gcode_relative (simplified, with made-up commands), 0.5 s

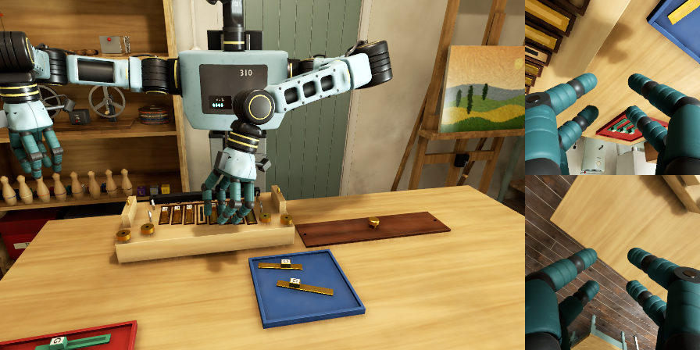R 460 -383 192, 0 0 -100, 62 78 0, 27, tips 19 -22 131, 19 22 131, -19 22 131, -19 -22 131. L 524 -11 113, 24 -29 -93, 75 66 -1, 28, tips 18 22 131, 19 -22 131, -19 -22 131, -19 22 131. Base. Camera 1083 46 442, -92 4 -40, 4 100 1

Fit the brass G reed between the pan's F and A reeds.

T1 G91 G1 X0.0 Y0.0 Z0.0 A0.0 B0.0 C0.0 S27.4
T2 G91 G1 X71.1 Y86.5 Z-28.6 A0.0 B-0.2 C21.5 S27.5
